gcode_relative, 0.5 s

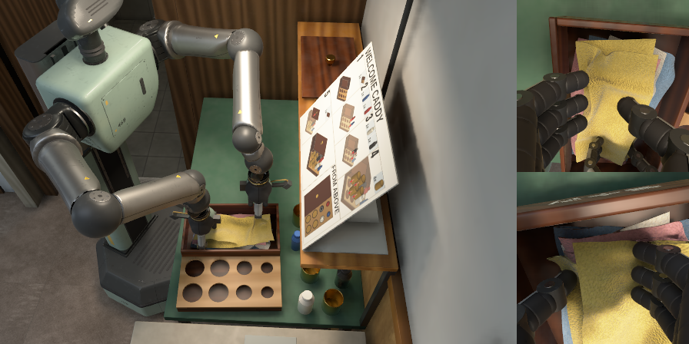R 432 -129 835, -4 9 -99, -39 91 10, 48, tips 0 -33 144, 23 34 146, 0 33 146, -23 33 146. L 564 -20 927, -1 -1 -100, 45 -89 0, 26, tips 0 22 145, 23 -21 147, 0 -21 147, -23 -21 146. Base. Camera 908 -696 2065, -28 55 -78, 89 45 0

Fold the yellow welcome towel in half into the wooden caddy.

T1 G91 G1 X0.4 Y-0.4 Z-0.1 A0.0 B0.0 C0.0 S28.6
T1 M100 (thumb) 0.0 -1.2 1.9
T1 M100 (index) 0.0 -5.4 1.0
T1 M100 (middle) 0.0 -5.5 0.7
T1 M100 (ring) 0.0 -4.7 0.6
T2 G91 G1 X0.0 Y0.0 Z0.0 A0.0 B0.0 C0.0 S26.0
